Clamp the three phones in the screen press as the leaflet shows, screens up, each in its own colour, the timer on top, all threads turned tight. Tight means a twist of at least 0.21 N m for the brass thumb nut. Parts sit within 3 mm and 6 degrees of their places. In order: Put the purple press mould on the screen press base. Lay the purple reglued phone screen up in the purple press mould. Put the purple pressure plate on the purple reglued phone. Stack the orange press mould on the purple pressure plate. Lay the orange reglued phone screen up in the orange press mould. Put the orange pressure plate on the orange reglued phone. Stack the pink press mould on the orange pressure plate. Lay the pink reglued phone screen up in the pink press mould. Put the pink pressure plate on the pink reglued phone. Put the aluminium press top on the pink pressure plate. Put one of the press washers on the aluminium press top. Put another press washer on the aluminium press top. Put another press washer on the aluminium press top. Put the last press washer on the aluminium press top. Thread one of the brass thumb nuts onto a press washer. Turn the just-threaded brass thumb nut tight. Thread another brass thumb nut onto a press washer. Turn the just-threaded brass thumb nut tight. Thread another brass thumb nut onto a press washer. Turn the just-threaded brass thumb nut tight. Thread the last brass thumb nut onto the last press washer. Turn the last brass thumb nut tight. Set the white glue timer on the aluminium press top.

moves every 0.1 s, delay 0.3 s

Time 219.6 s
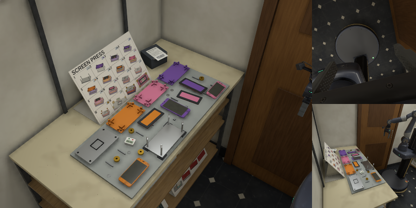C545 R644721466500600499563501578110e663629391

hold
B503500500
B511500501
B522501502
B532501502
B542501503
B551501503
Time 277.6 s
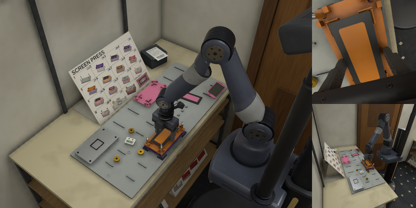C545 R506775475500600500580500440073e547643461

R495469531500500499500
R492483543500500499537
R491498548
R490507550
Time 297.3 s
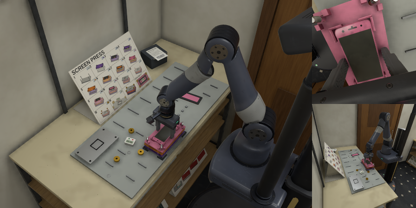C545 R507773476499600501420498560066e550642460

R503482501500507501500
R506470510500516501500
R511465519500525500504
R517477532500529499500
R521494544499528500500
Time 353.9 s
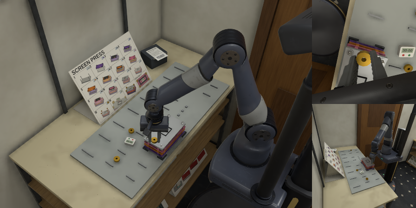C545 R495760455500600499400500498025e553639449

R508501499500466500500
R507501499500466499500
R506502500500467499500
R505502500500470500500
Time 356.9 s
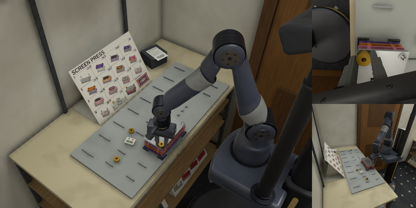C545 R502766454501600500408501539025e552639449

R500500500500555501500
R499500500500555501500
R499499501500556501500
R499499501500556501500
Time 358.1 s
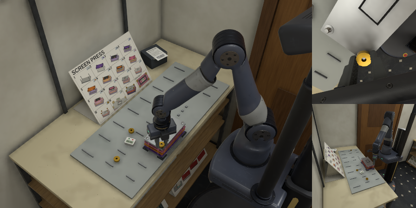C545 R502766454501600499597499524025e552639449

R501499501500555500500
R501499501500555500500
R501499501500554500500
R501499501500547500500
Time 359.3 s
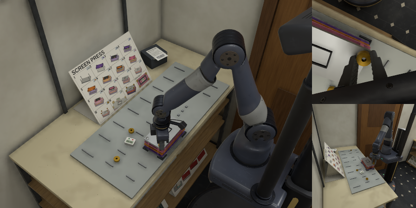C545 R502766454500600499509499400025e552639449

R501500500500497500500
R501500500500485500500
R501499500500470500500
R501499500500457500500
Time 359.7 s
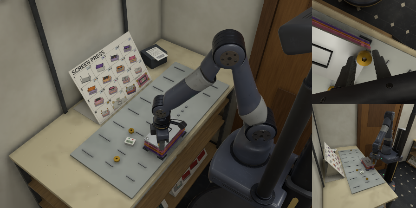C545 R502766454501600499510499400033e552639449

R501499500500450500500
R501500501500447500500
R501500501500445500500
R501500500500445500500
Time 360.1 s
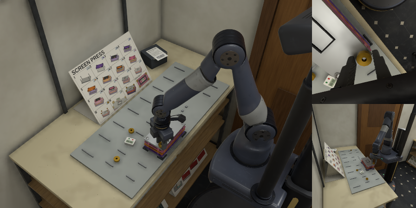C545 R502766454501600500557499418033e552639449

R501499500500445500500
R501499500500444500500
R501499501500445500500
R501500501500445500500
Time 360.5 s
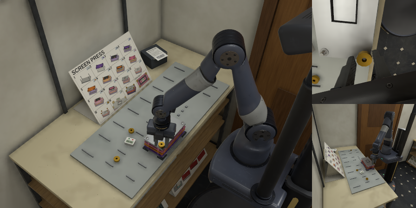C545 R502766454501600500599499486033e552639449

R501500501500445500500
R501500500500445500500
R501499500500445500500
R501499500500445500500
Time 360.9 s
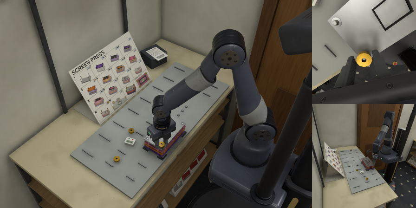C545 R502766454501600500576500565033e553639449

R501499500500445500500
R500500501500445500500
R500500501500446500500
R501500500500445500500
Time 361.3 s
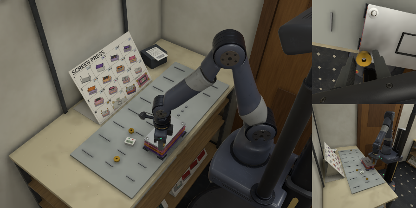C545 R502766454501600500503500600033e553639449

R501499500500444500500
R501499500500445500500
R501499501500446500500
R501500501500453500500
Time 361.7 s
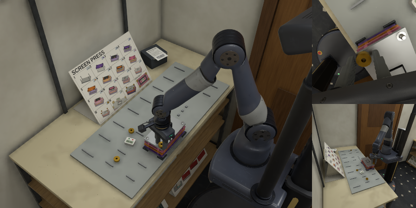C545 R502766454501600499429501570033e552639449

R501500500500463500500
R501500500500479501500
hold
hold
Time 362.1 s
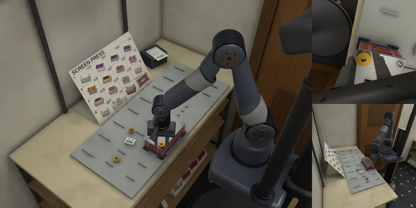C545 R502766454501600499400501503033e552639449

hold
R501500500500500500480
hold
hold
hold
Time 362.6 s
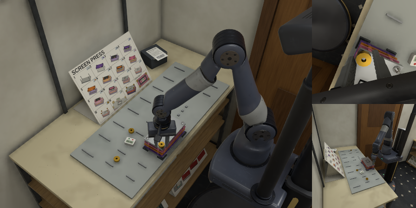C545 R502766454500600499400500491033e553639449

R500500501500508500500
R500500501500523500500
R500500501500537500500
R500500501500547500500
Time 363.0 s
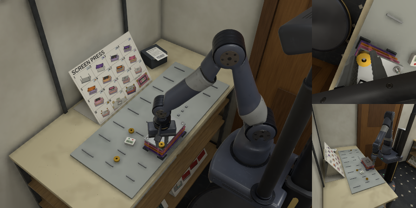C545 R502766454500600499400500490025e552639449

R500500501500553500500
R500499501500555500500
R500499501500555500500
R500499501500555500500
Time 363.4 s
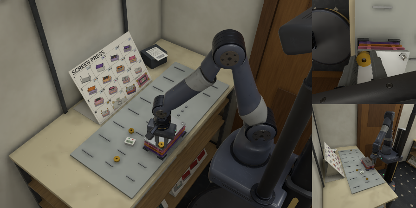C545 R502766454500600500408500540025e552639449

R500499501500555500500
R500499501500556500500
R500499501500555500500
R500499501500556500500
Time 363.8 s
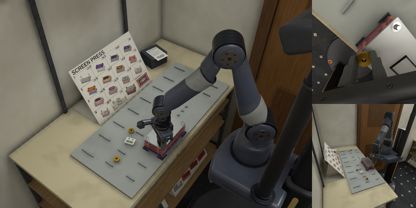C545 R502766454501600500467500595025e552639449

R500499501500555501500
R500499501500555501500
R500499501500556501500
R500499501500554501500
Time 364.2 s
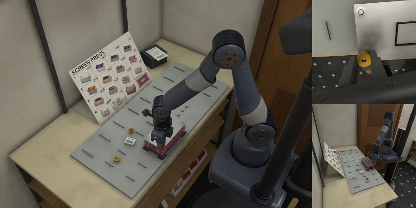C545 R502766454501600500549499587025e552639449

R500499501500554501500
R500499501500554501500
R500499501500556501500
R500499501500555501500
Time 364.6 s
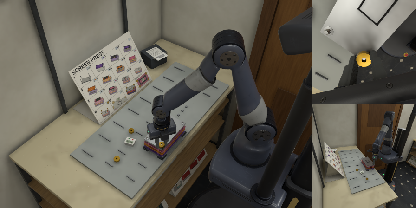C545 R502766454501600500598499522025e552639449

R500499501500555501500
R500499501500555501500
R500499501500550501500
R500499501500542501500
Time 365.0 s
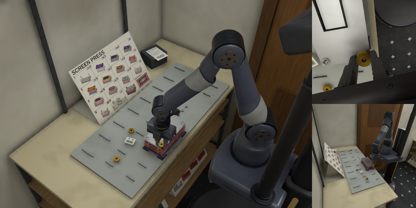C545 R502766454501600499582499443025e552639449

R500499501501529501500
R500499501501514500500
hold
hold
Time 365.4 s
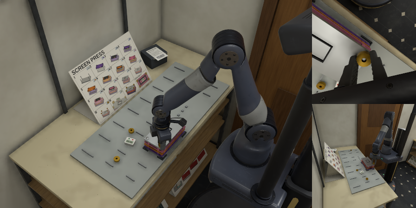C545 R502766454501600499522499402025e552639449

R500499501500500501510
R500499501500500501508
hold
hold
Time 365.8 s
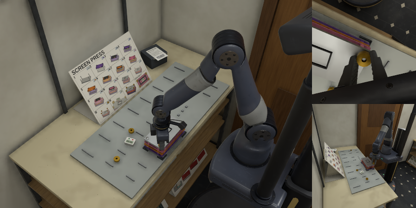C545 R502766454501600499509499400025e552639449

R502499500501497500500
R502499500500484500500
R501500500500470500500
R501500501500458500500
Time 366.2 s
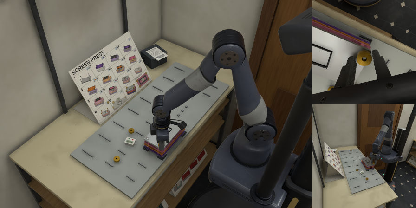C545 R502766454500600499509499400033e552639449

R501499500500449500500
R501499500500446500500
R500500500500446500500
R500500501500446500500
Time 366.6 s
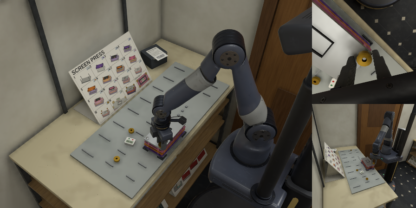C545 R502766454500600500548500412033e552639449

R501499501500446500500
R501499500500444500500
R501500500500445500500
R501500500500446500500
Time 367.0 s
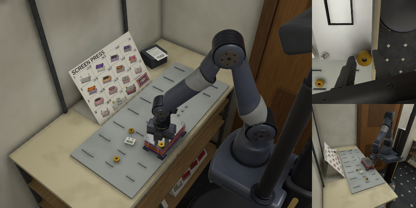C545 R502766454501600500597499476033e552639449

R501499501500445500500
R501499501500446500500
R501500500500446500500
R501500500500444500500
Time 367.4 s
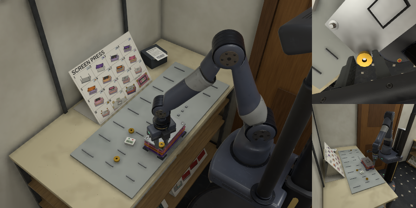C545 R502766454501600499582500557033e552639449

R501499500500445500500
R501499501500445500500
R501500501500445501500
R501500500500445501500
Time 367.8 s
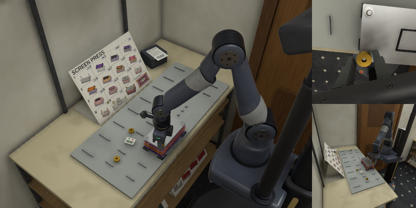C545 R502766454501600499514500599033e552639449

R501499500501444500500
R501499500501445500500
R501500501500447500500
R501500501500453500500
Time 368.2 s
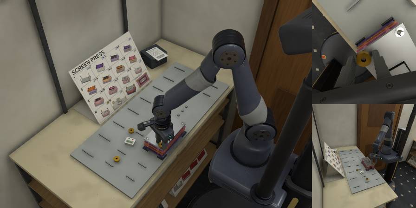C545 R502766454500600499436501577033e552639449

R500500500500462500500
R500500500500479500500
hold
R501500501500499500500
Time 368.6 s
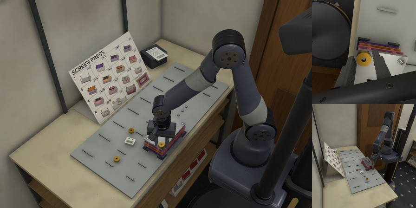C545 R502766454500600500400500509033e552639449

R501500500500500500481
hold
hold
hold
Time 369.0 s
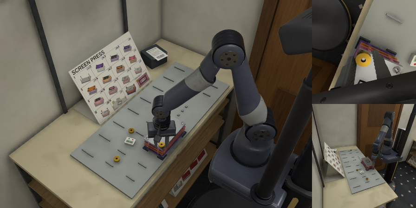C545 R502766454501600500400501490033e552639449

R500499501500503501500
R500499501500515500500
R500499501500530500500
R500499500500543500500
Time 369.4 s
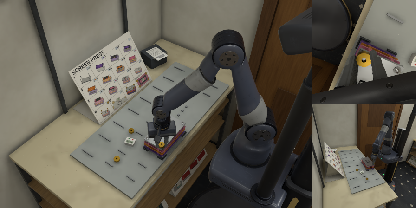C545 R502766454501600500400501490025e552639449

R500499500500551500500
R500499500500554501500
R500499501500556501500
R500499501500555500500
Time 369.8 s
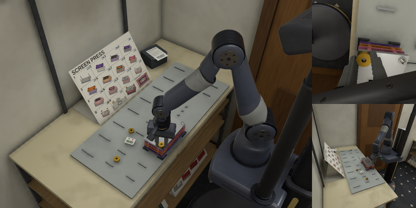C545 R502766454501600500405501531025e552639449

R500499501500555501500
R500499501500555501500
R500499501500555500500
R500499501500556500500
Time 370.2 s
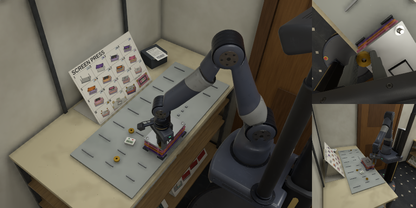C545 R502766454501600500458501591025e552639449

R500499501500555501500
R500499501500555501500
R500499501500554500500
R500499501500555500500
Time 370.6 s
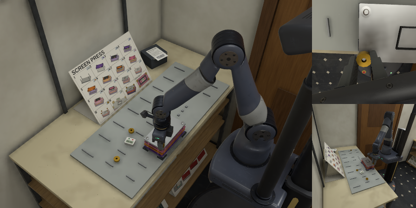C545 R502767454501600500540500592025e552639449

R500499501500555500500
R500499501500555500500
R500498501500556500500
R500498501500556500500
